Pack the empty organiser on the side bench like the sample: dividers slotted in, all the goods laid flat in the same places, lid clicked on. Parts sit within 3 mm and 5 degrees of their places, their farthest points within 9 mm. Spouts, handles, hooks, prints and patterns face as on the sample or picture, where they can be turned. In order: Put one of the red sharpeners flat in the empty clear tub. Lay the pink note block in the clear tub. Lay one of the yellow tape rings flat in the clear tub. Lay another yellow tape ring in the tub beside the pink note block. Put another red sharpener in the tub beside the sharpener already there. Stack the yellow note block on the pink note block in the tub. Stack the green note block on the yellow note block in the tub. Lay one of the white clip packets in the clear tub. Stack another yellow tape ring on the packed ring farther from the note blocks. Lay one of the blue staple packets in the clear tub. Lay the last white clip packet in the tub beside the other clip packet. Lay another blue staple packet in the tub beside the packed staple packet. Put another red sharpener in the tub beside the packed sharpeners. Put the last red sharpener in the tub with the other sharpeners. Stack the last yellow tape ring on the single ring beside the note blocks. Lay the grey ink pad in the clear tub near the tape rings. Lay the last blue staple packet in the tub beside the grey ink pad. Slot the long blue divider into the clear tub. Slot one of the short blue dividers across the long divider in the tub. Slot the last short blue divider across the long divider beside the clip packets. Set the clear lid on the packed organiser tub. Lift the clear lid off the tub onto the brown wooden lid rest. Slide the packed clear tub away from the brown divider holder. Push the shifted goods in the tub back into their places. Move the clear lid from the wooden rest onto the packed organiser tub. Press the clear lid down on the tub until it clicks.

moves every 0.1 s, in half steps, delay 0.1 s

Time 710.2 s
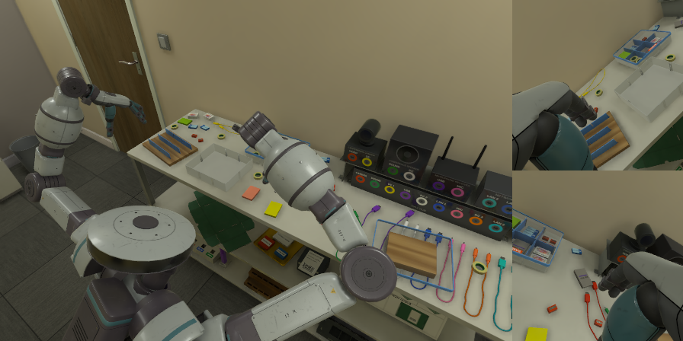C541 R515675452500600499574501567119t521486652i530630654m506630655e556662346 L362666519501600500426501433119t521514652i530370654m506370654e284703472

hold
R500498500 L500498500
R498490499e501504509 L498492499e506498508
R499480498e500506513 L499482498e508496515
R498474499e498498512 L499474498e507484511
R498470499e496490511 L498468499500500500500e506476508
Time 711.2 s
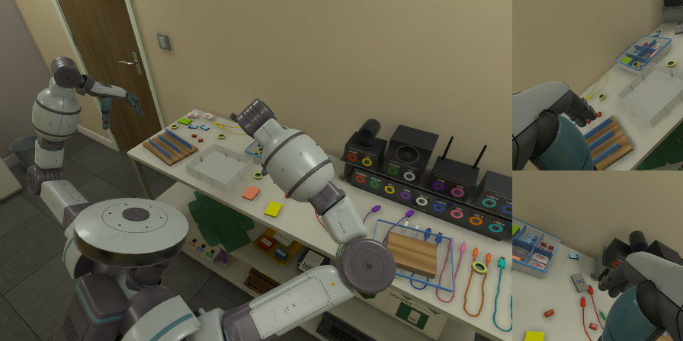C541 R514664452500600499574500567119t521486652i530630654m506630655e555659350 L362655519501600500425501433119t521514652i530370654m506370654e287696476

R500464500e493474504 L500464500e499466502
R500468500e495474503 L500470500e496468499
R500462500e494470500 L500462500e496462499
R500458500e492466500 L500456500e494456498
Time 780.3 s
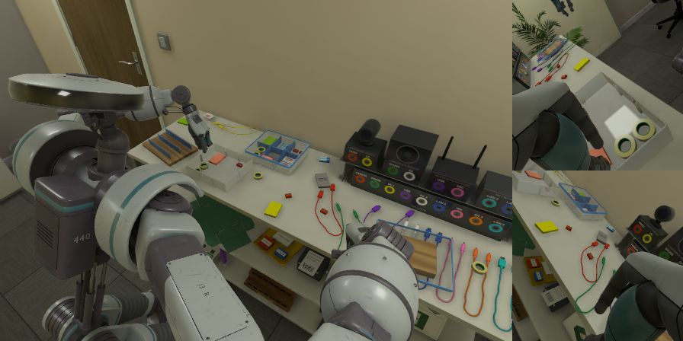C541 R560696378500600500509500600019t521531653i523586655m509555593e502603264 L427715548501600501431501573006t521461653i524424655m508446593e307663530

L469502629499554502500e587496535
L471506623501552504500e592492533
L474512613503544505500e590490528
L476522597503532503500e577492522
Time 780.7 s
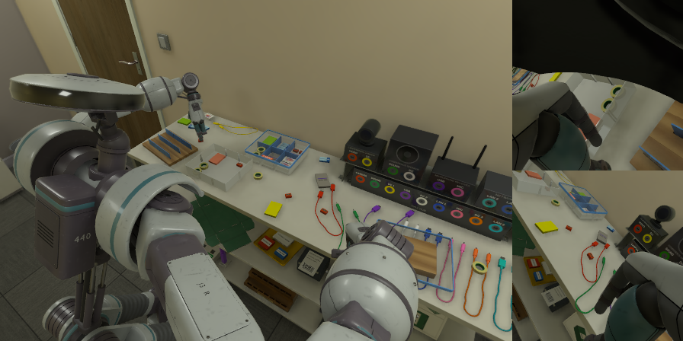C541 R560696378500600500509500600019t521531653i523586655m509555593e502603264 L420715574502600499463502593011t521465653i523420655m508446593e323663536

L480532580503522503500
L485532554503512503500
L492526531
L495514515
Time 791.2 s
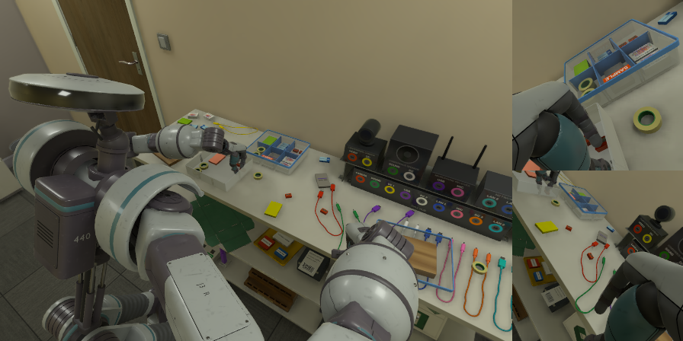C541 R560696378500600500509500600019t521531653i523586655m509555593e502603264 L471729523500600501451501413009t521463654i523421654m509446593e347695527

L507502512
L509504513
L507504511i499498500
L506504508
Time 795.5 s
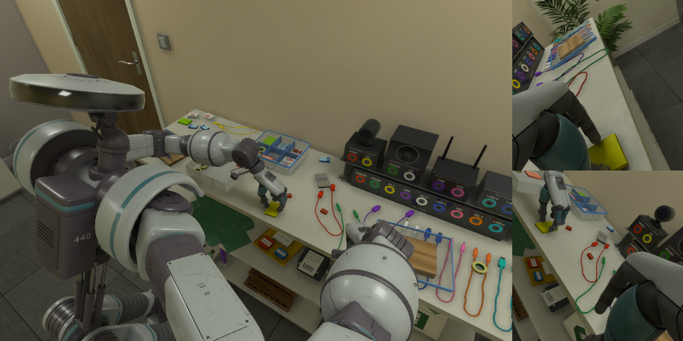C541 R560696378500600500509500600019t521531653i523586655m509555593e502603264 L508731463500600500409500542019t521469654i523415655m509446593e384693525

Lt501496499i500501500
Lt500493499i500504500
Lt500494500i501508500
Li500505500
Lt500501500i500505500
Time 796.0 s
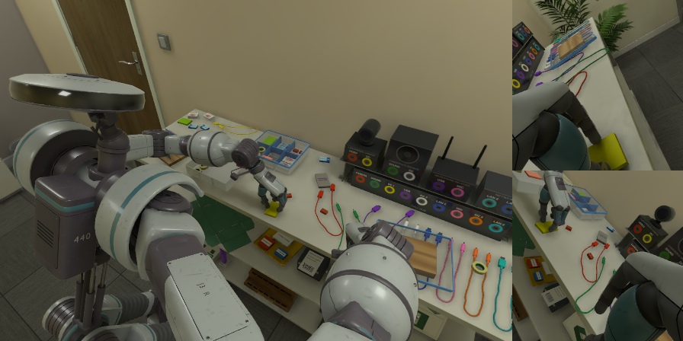C541 R560696378500600500509500600019t521531653i523586655m509555593e502603264 L508731464500600500409500542013t521465653i523418655m509446593e384693525

Lt500498499i500503499
Lt501495498i501506498m500500498
L498504499500498500500t501491498i501509497m500501496
Lt501490498
L500504500500500500500m500500496
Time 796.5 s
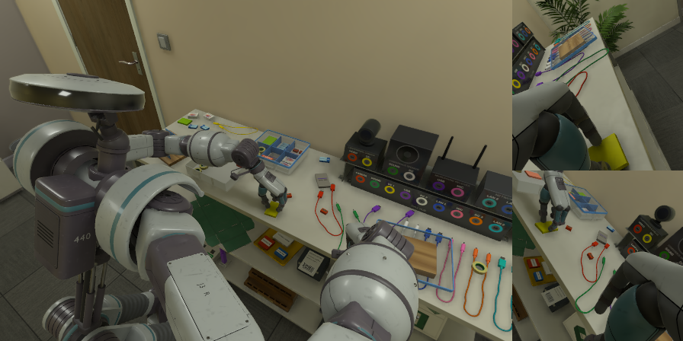C541 R560696378500600500509500600019t521531653i523586655m509555593e502603264 L508731463501600500409500541012t521465653i523419655m509446591e384693525

Lm500500496
Lm500500496
Lm500500496
hold
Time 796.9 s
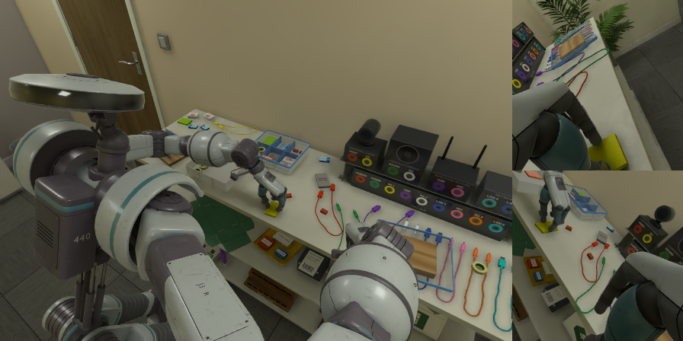C541 R560696378500600500509500600019t521531653i523586655m509555593e502603264 L508731463501600500409500541012t521465653i523419655m509446586e384693525

L500500500m500500496
L500496500
L500484500m500500496e502486507
L500470500
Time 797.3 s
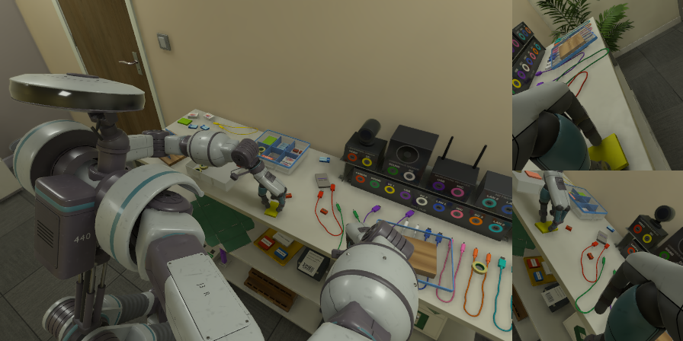C541 R560696378500600500509500600019t521531653i523586655m509555593e502603264 L508731463500600500409500541012t521465653i523419655m509446582e384693525

L499450504m500499498
L494436506
L482436524500502500500
L469448541
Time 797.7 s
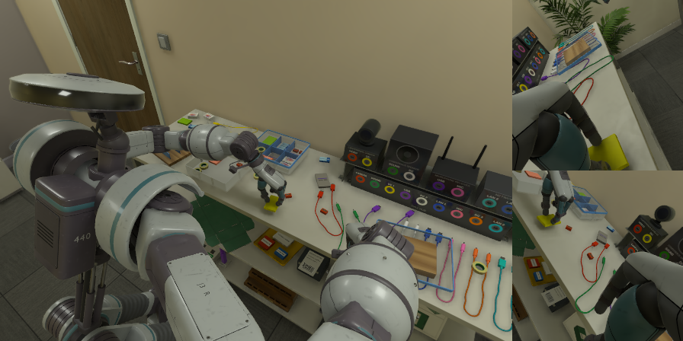C541 R560696378500600500509500600019t521531653i523586655m509555593e502603264 L507721464501600500409501541012t521465653i523419655m509445579e385688527

L450466560500504500500
L438480579500504500500
L427494593499506502500e402474526
L424498598499506502500e397474521
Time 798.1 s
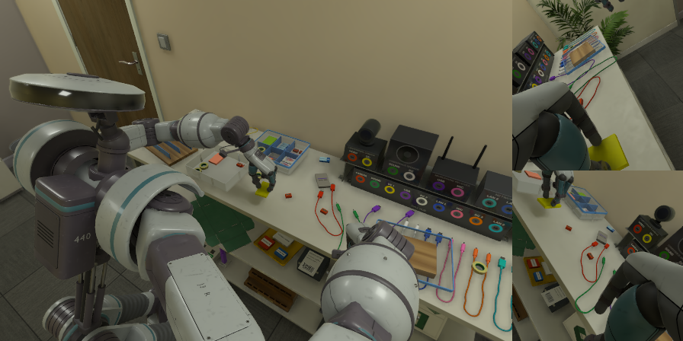C541 R560696378500600500509500600019t521531653i523586655m509555593e502603264 L498713477501600501410501543013t521465653i523419655m509445579e373683533

L423500600499506502500e397478514
L421502599499506502500e400480507
L423502600499506502500e405478504
L423500600e410476500
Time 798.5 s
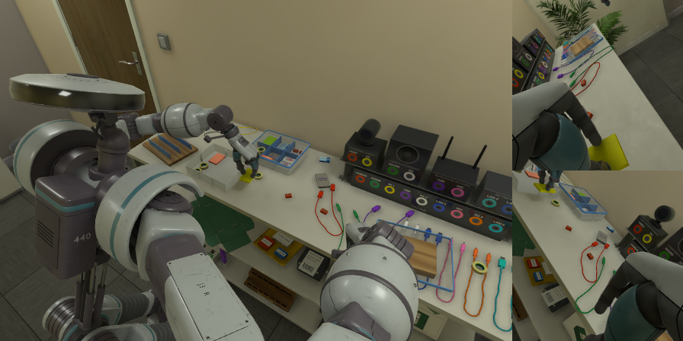C541 R560696378500600500509500600019t521531653i523586655m509555593e502603264 L481712498501600500412501547013t521465653i523419655m509445579e351678536

L423500600499504502500e418478496
L423498600499506502500e423478493
L423500600499506502500e431480491
L423502600501506502500e436480491
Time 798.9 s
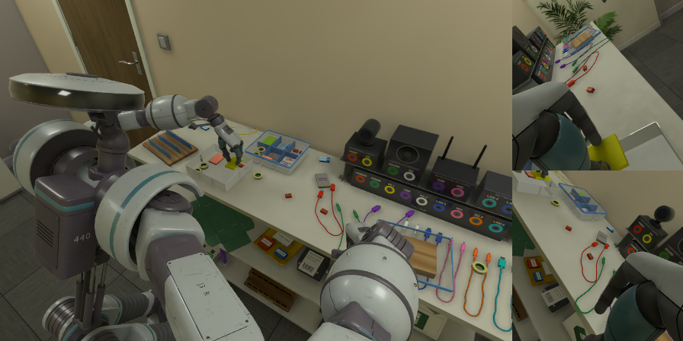C541 R560696378500600500509500600019t521531653i523586655m509555593e502603264 L464712519501600500414501551013t521465653i523419655m509445579e332673535

L424502598502506501500e444480491
L427504593500506500500e452482492
L442510574
L461518553
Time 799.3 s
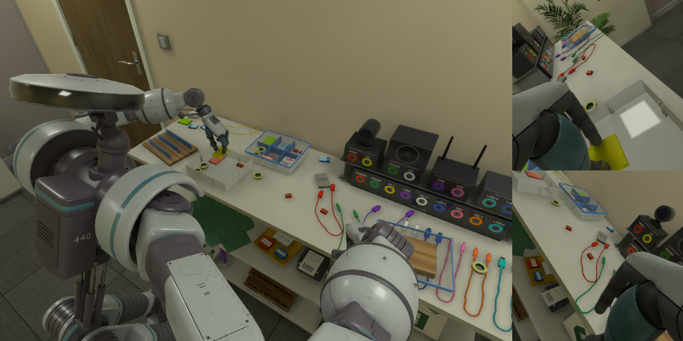C541 R560696378500600500509500600019t521531653i523586655m509555593e502603264 L447712540501600500416501554013t521465653i523419655m509445579e319669533

L481516528501500502500
hold
hold
hold
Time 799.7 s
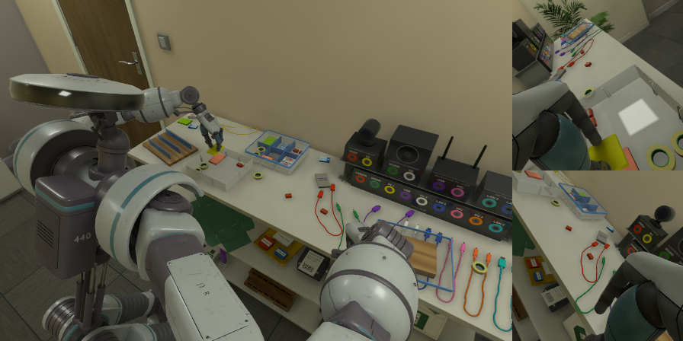C541 R560696378500600500509500600019t521531653i523586655m509555593e502603264 L442715548501600500416501555013t521465653i523419655m509445579e316669532

L500512500
L498526499
L500538500
L500540500
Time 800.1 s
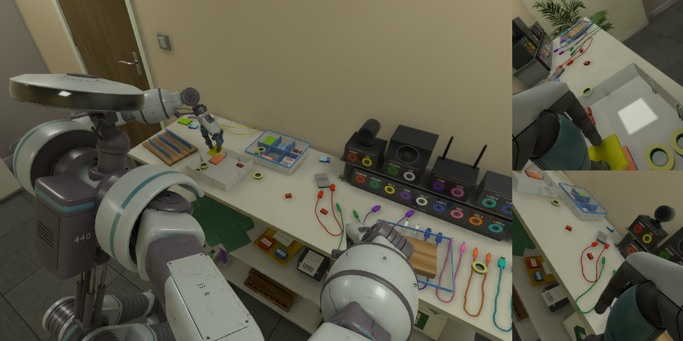C541 R560696378500600500509500600019t521531653i523586655m509555593e502603264 L442718547500600500416500555013t521465653i523419655m509445579e316670532

L501538498
L501530498
L500518500
L500510500
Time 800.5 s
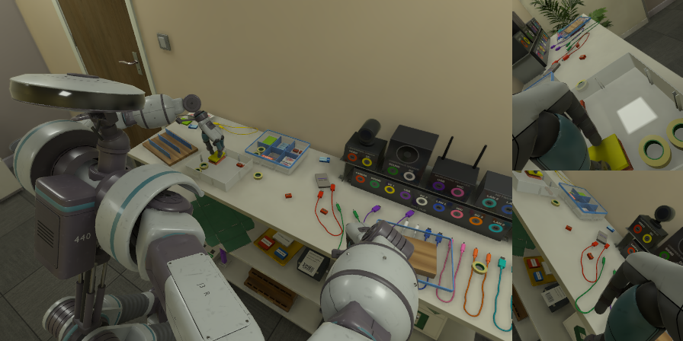C541 R560696378500600500509500600019t521531653i523586655m509555593e502603264 L442726547500600500416500555013t521465653i523419655m509445579e316673531

L500504500
hold
hold
L498500501
Lt501491498m500499500
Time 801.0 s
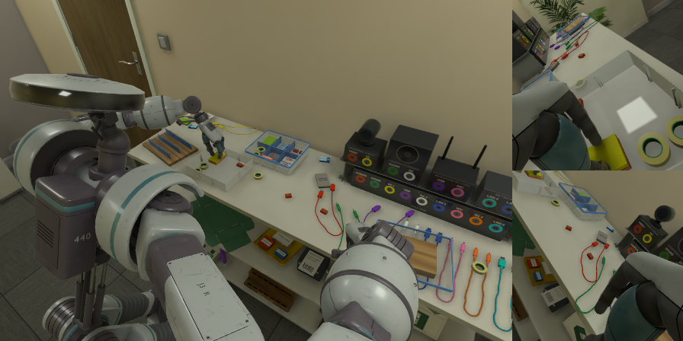C541 R560696378500600500509500600019t521531653i523586655m509555593e502603264 L442727547500600500416500555013t521465653i523419655m509445579e316674530

Lt501494499i501506499m500500503
Lt501500500i500500499m500502508
Lt500504500i499496500m500501509
Li499495500
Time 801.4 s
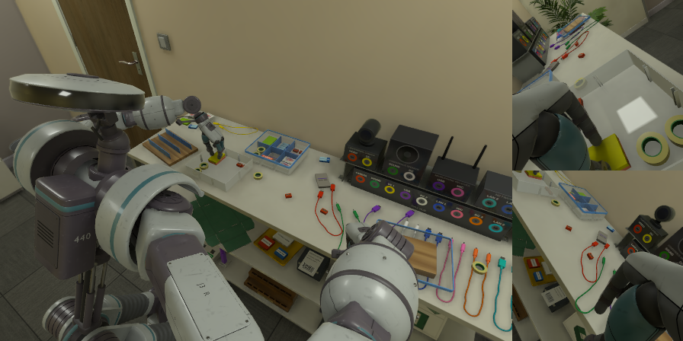C541 R560696378500600500509500600019t521531653i523586655m509555593e502603264 L441727548500600500416500555012t521465653i523419655m509445582e316674530

Lt500504500m500500504
Lm500500503
Lm500500503
Lm500500503
Lm500500503
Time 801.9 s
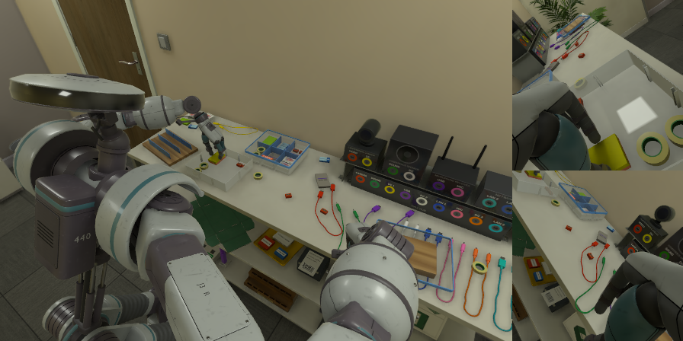C541 R560696378500600500509500600019t521531653i523586655m509555593e502603264 L441727548500600500416500555019t521469653i522414655m509446590e316674530

hold
L500498500
L500486500
L499472504
L491458514500492500500e490474505
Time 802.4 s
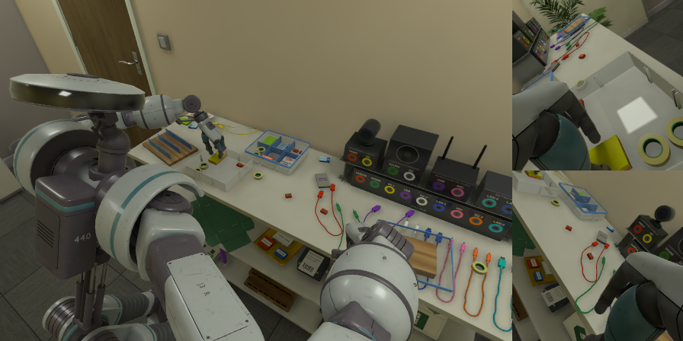C541 R560696378500600500509500600019t521531653i523586655m509555593e502603264 L441725548501600500416500555019t521469653i522414655m509446593e316673530

L483450528500482500500
L470454551500472500500
L457470571500462500500
L447484590500450500500
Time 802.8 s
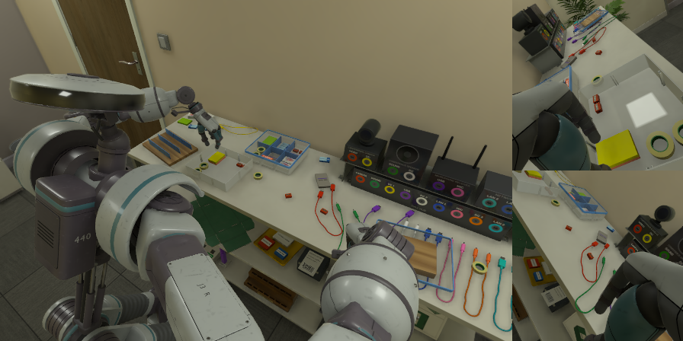C541 R560696378500600500509500600019t521531653i523586655m509555593e502603264 L437716556500600500409500541019t521469653i522414655m509446593e312668531

L440496601500444500500
L436500606500442500500e448472480
L435502608501440498500e453472481
L435500610502440499500e461478484
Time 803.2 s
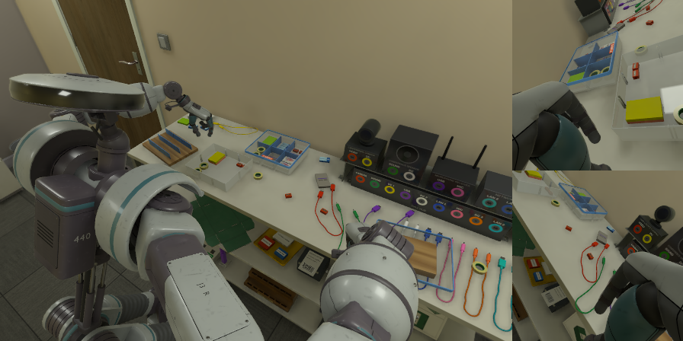C541 R560696378500600500509500600019t521531653i523586655m509555593e502603264 L424714578500600500400500501019t521469653i522414655m509446593e301663527

L434502607502440501500e471484487
L435500610502440501500e478484491
L437502608502440501500
L435502608502440501500
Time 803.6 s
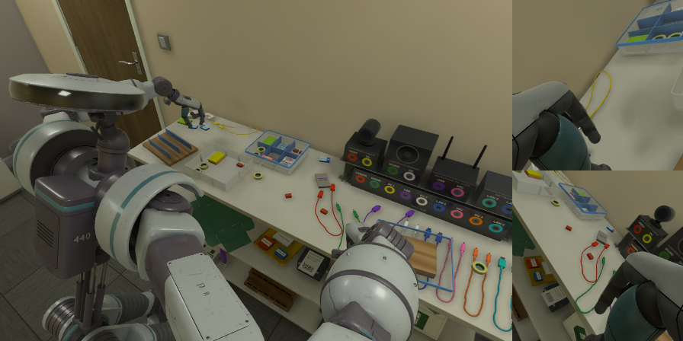C541 R560696378500600500509500600019t521531653i523586655m509555593e502603264 L409714601501600499410500457019t521469653i522414655m509446593e295659524

L435498610502440501500
L438502606504442501500
L442508601504446501500
L447516590504456501500e520504510
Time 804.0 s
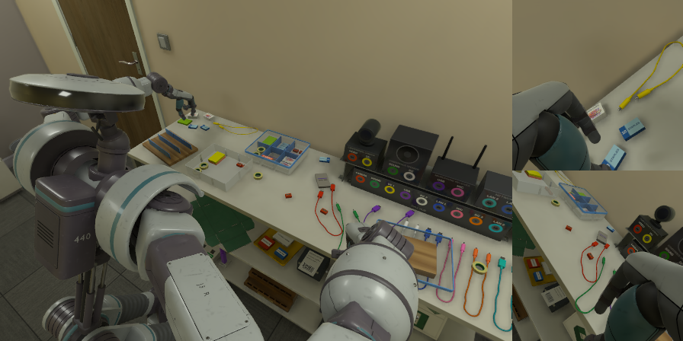C541 R560696378500600500509500600019t521531653i523586655m509555593e502603264 L395714623501600500436500423019t521469653i522414655m509446593e295658525

L455524578504470501500e522504511
L468526555504482501500
L482526532501492502500
L493516515
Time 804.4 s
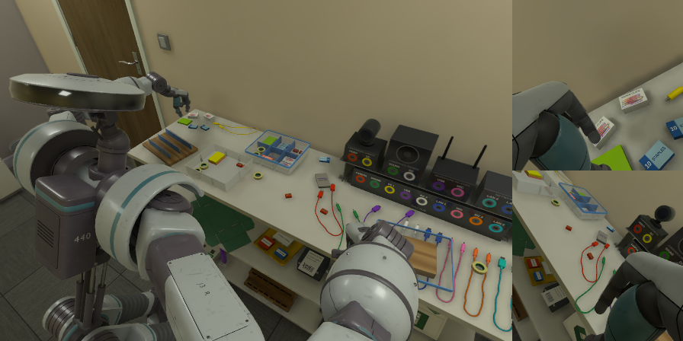C541 R560696378500600500509500600019t521531653i523586655m509555593e502603264 L386719638501600500453501412019t521469653i522414655m509446593e300659527

hold
L500500500502500501500
hold
L500502500
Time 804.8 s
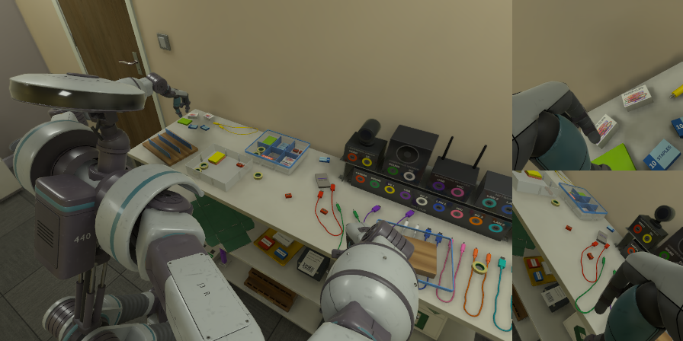C541 R560696378500600500509500600019t521531653i523586655m509555593e502603264 L386720639500600501453501412019t521469653i522414655m509446593e301660528

L500512500
L500524500
L500536500
L500538500
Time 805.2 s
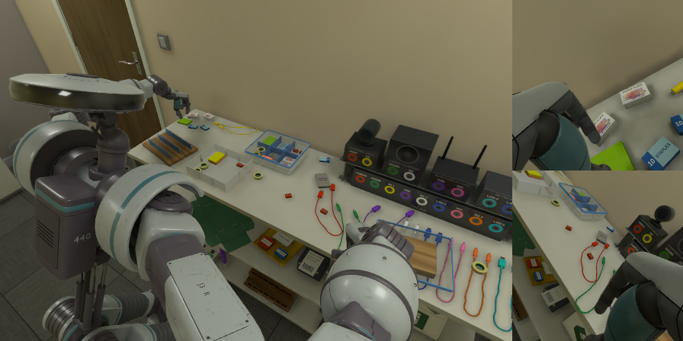C541 R560696378500600500509500600019t521531653i523586655m509555593e502603264 L386723639500600501453501412019t521469653i522414655m509446593e301661527

L501532498
L501524498
L500516500
L500508500
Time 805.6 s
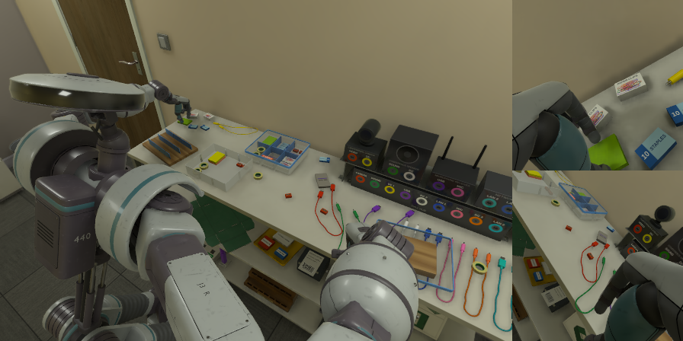C541 R560696378500600500509500600019t521531653i523586655m509555593e502603264 L386730639500600501453501412019t521469653i522414655m509446593e302664527

L500504500
Lt500498500i500502500
Lt500495500i501505500
Li501508500
Lt500495500i501505500
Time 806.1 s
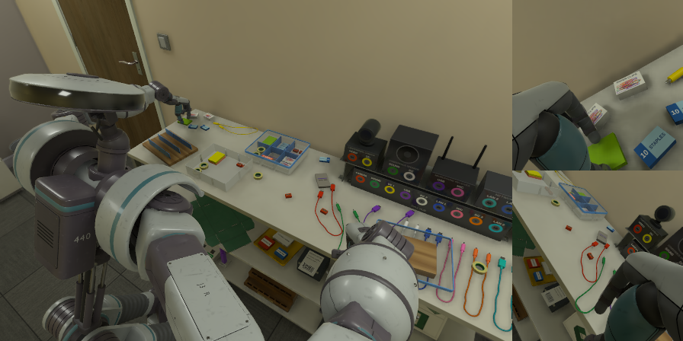C541 R560696378500600500509500600019t521531653i523586655m509555593e502603264 L386730639500600501453501412017t521468653i523415655m509446593e302664527

Lt500496500i500505500
Lt500496500i500499500
Lt500499499i500503499
Lt501496498i501506498m500500498
Lt501492498i502510498m500501496
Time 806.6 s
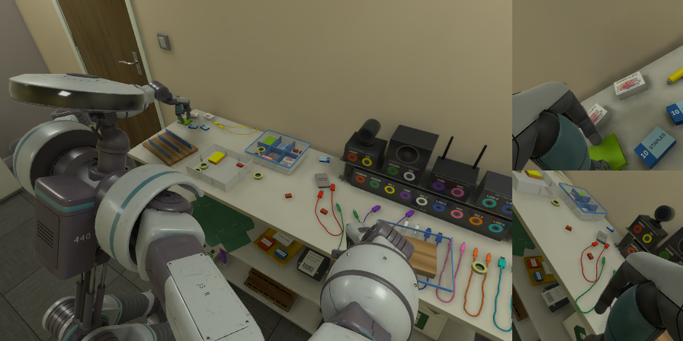C541 R560696378500600500509500600019t521531653i523586655m509555593e502603264 L386730639500600501453501412012t521465653i523419655m509446593e302664527

Lt501491498i502511498
L500502500m500500496
Lm500500496
Li501510497m500500496
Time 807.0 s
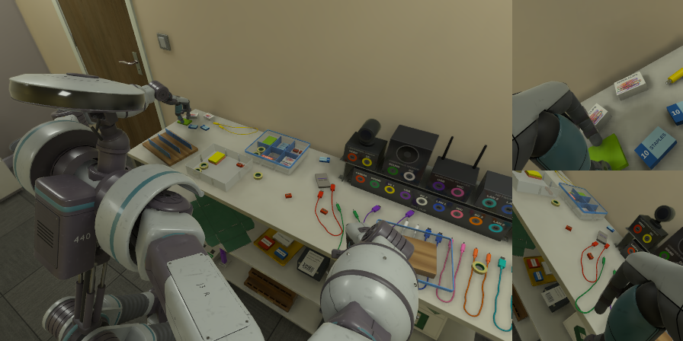C541 R560696378500600500509500600019t521531653i523586655m509555593e502603264 L386730639500600501453501412012t522465653i524420655m509447588e302664527

Lm500500496
hold
Lm500500496
L500500500
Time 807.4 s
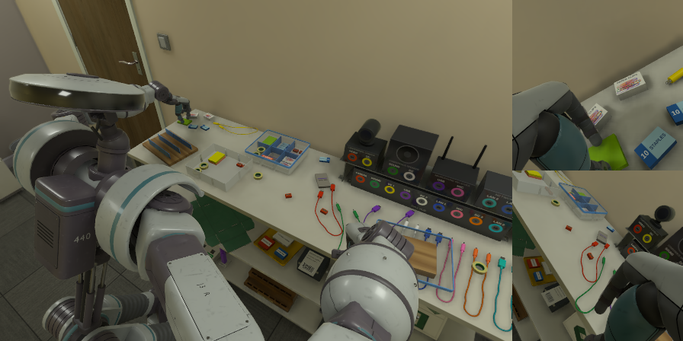C541 R560696378500600500509500600019t521531653i523586655m509555593e502603264 L386730639500600501453501412012t522465653i523420655m509446584e302664527

L500494500
L500482500m500499498
L500468500
L503448497500502500500
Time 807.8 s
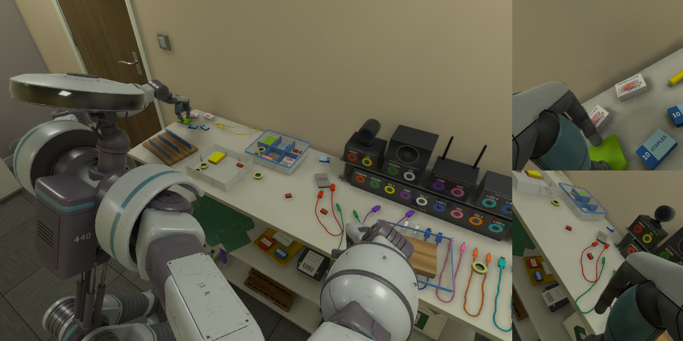C541 R560696378500600500509500600019t521531653i523586655m509555593e502603264 L386728639500600501453501412012t522465653i523420655m509446580e302664527

L507432490500506500500m500498499e486472498
L515434473500514500500e482470497
L527448454500524500500
L542470431500536500500
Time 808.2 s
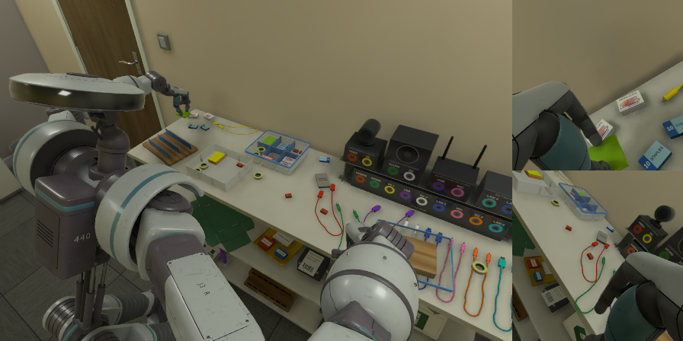C541 R560696378500600500509500600019t521531653i523586655m509555593e502603264 L388715635500600502446502416013t522465653i523420655m509444579e299659527

L552486413498546499500
L560494399498554499500
L565498392498558499500
L565500390498560499500e498502499
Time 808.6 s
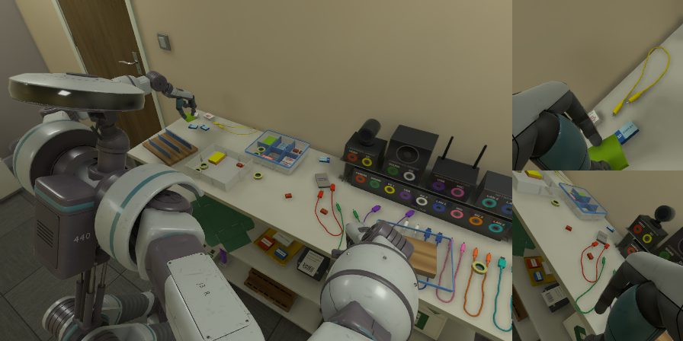C541 R560696378500600500509500600019t521531653i523586655m509555593e502603264 L400712616500600502421502439013t522465653i523420655m509444579e295658525

L565502390498560499500e505502504
L565502390496558499500
L565500390496558501500
L565502392498560501500
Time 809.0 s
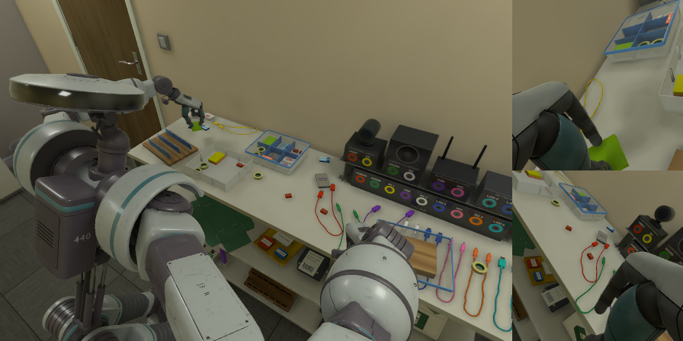C541 R560696378500600500509500600019t521531653i523586655m509555593e502603264 L414712593501600502402501478013t522465653i523420655m509444579e295659525

L567502391498560499500
L567502391496560499500e545520518
L567500391496558501500e554518523
L566502393498558501500e560522523
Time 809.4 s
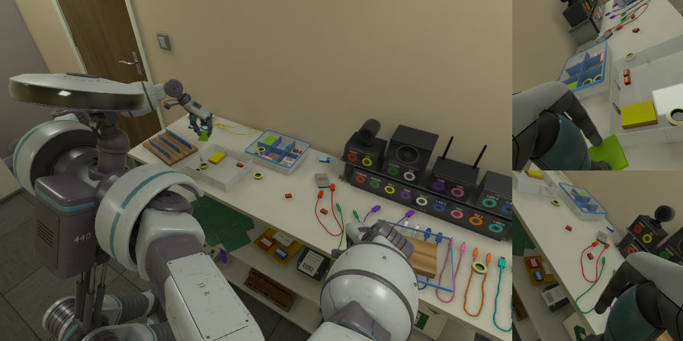C541 R560696378500600500509500600019t521531653i523586655m509555593e502603264 L428712569501600501402500522013t522465653i523420655m509444579e302663528

L563506396498554499500e562526521
L551512417498540499500
L535520442498524501500
L518514470
